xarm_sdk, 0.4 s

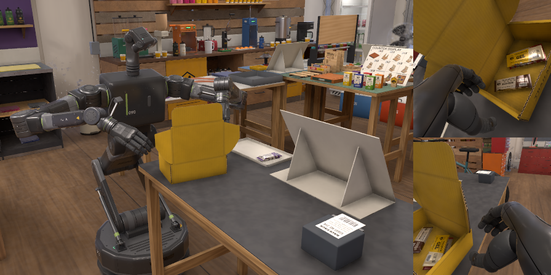R 525 -155 149, 12 65 -75, 98 6 21, 44, tips 15 18 124, 21 76 125, 4 77 126, -13 76 122, -28 79 109. L 535 160 133, 0 0 -100, -75 67 0, 56, tips 15 -12 125, 21 -82 126, 4 -82 125, -12 -82 122, -28 -85 109. Base. Camera 1795 -678 643, -80 50 -32, 53 84 -2
right.set_servo_cartesian([524.9, -154.7, 148.6, 164.3, -39.1, 103.7])
right.set_gripper_position(388)
right.move_thumb(14.7, 17.5, 124.0)
right.move_index(20.7, 76.1, 125.2)
right.move_middle(3.6, 76.7, 125.5)
right.move_ring(-12.6, 76.4, 121.9)
right.move_little(-27.6, 78.5, 109.3)
left.set_servo_cartesian([535.2, 160.2, 132.8, 179.7, 0.1, -131.7])
left.set_gripper_position(493)
left.move_thumb(15.3, -11.5, 124.7)
left.move_index(20.8, -82.1, 125.7)
left.move_middle(3.9, -82.2, 125.5)
left.move_ring(-12.4, -82.4, 121.8)
left.move_little(-27.6, -84.5, 109.2)
base.move(0.0, 0.0, 0.0)

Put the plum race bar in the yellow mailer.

right.set_servo_cartesian([525.0, -154.7, 148.2, 164.3, -39.0, 103.7])
right.set_gripper_position(389)
right.move_thumb(14.7, 18.0, 124.0)
right.move_index(20.9, 75.7, 125.2)
right.move_ring(-12.6, 75.9, 121.8)
right.move_little(-27.7, 78.2, 109.3)
left.set_servo_cartesian([564.7, 258.5, 132.3, 179.7, 0.2, -114.9])
left.set_gripper_position(491)
left.move_thumb(15.3, -11.2, 124.7)
left.move_index(20.9, -82.3, 125.8)
left.move_middle(3.9, -82.7, 125.6)
left.move_ring(-12.4, -81.8, 121.8)
left.move_little(-27.5, -83.9, 108.9)
base.move(0.0, 0.1, 0.0)
